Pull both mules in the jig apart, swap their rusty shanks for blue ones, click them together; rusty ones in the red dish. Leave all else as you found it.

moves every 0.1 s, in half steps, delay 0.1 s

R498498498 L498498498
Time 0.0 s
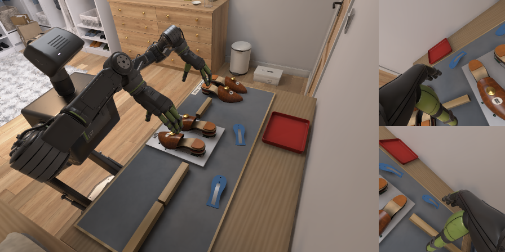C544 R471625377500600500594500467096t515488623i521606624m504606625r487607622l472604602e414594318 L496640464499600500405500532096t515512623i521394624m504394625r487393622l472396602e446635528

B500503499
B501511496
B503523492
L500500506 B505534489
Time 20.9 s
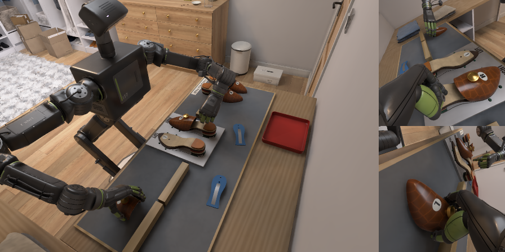C544 R437689334537591479542504591067t515510625i521594626m504591625r488589622l472591608e345621345 L503673434477597511545500589000t521456580i518454624m506456574r490460566l478461560e509651517

hold
R500498502
hold
Rt502522498i500484501m500494500
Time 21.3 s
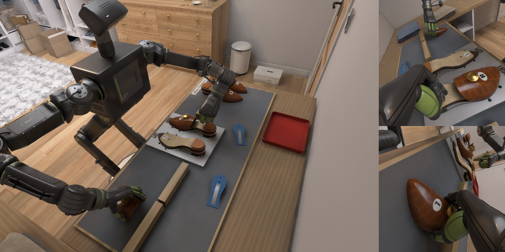C544 R437689334537591479542504591067t515510625i521594626m504591625r488589622l472591608e346621344 L503673434477597511545500589000t521456580i518454624m506456574r490460566l478461560e509651517

Rt500499500i500500501m500499500
Rt500498500i500502500m500502500r500502500l500502499
Rt500496500i500504500m500504500r500505500l500504499
Rt500487498i500509498m500510500r500511500l500508497
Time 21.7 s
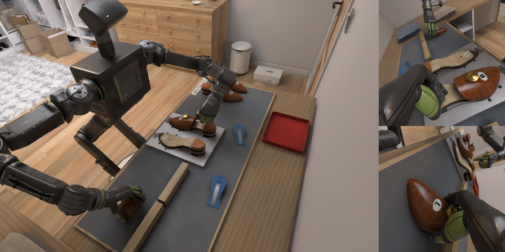C544 R437689334537591479542504591073t515506625i521596626m504594625r488591622l472593608e346621344 L503673434477597511545500589000t521456580i518454624m506456574r490460566l478461560e509651517

Rt500479497i500510498m500514500r500512500l500510496
Rt500485498m500509500r500508500
Rt500494500i500502500m500501500l500503498
Rt500502501i500498501m500497500
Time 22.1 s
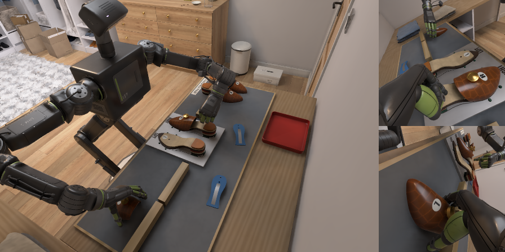C544 R437689334537591479542504591096t515488623i521607624m504605625r488602622l473600604e346621344 L503673434477597511545500589000t521456580i518454624m506456574r490460566l478461560e509651517

Ri500496501
Ri500497501
hold
hold
hold
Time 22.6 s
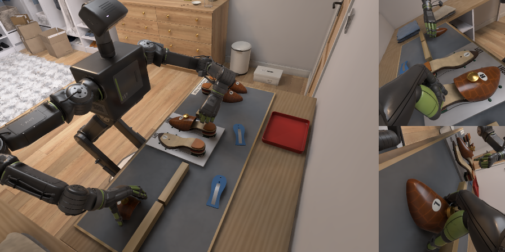C544 R437689334537591479542504591096t515491624i521602625m504603625r488603622l473599605e346621344 L503673434477597511545500589000t521456580i518454624m506456574r490460566l478461560e509651517

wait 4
R498486502
R498464502e490500504
R502438508e486502507
R507416520
